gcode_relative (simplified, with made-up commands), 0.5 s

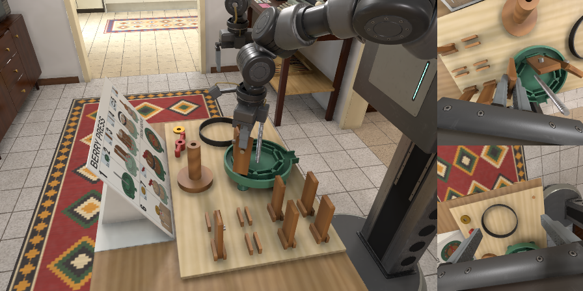R 485 -333 233, 0 0 -100, -100 0 0, 110. L 550 43 192, 5 -4 -100, -50 -87 1, 11. Base. Camera 741 681 672, -15 -79 -60, -98 19 1

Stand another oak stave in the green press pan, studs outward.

T2 G91 G1 X-23.3 Y-23.1 Z-3.7 A0.3 B-0.7 C-12.1 S0.0
